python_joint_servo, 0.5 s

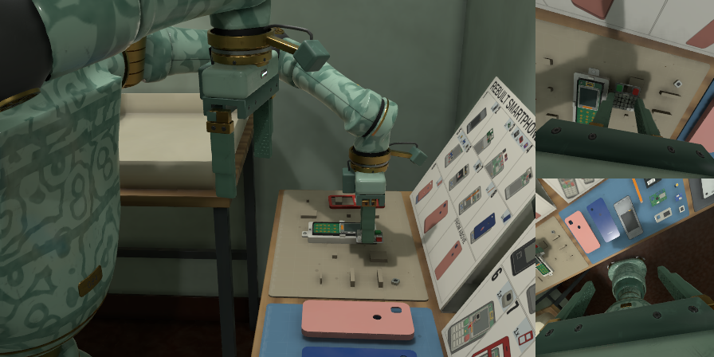R joints 129 23 -94 102 -100 112 -137, 433 -58 308, 0 0 -100, 0 -100 0, 110. L joints 90 56 -94 97 110 -93 84, 511 319 48, 1 0 -100, 24 -97 0, 35. Torso joints 263. Base. Camera 674 -682 575, -30 87 -39, 95 32 -2
right.servo_j([2.247, 0.396, -1.639, 1.788, -1.739, 1.946, -2.394])
right.gripper.move(0.110)
left.servo_j([1.571, 0.981, -1.638, 1.697, 1.913, -1.625, 1.459])
left.gripper.move(0.035)
torso.move(0.263)
base.move(0.000, 0.000, 0.000)

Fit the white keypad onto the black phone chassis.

left.servo_j([1.523, 1.261, -1.644, 1.982, 1.851, -1.582, 1.452])
left.gripper.move(0.034)
